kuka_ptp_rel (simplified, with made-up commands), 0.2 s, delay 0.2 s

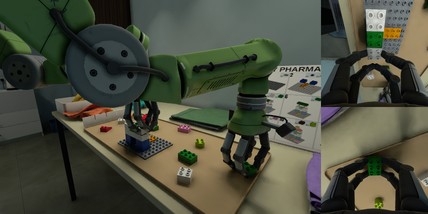R joints 17 6 24 67 139 121 -42, 506 -325 787, 0 0 -100, -96 28 0, 25, tips 19 -20 146, 18 21 146, -18 21 146, -18 -20 146. L joints -38 -11 40 81 55 -132 -88, 382 -74 855, 1 -14 -99, 100 6 0, 24, tips 18 20 145, 18 -21 146, -18 -4 146, -18 5 146. Torso joints 740. Base. Camera 118 -455 1031, 63 74 -24, 75 -66 -3

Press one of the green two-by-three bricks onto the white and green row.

R: PTP_REL {A1 0.01, A2 -0.07, A3 0.04, A4 0.07, A5 -0.02, A6 0.04, A7 -0.03}
R: GRIP(9.8)
L: PTP_REL {A1 -0.16, A2 -0.16, A3 -0.40, A4 0.21, A5 -0.47, A6 0.65, A7 -0.32}
L: GRIP(9.5)
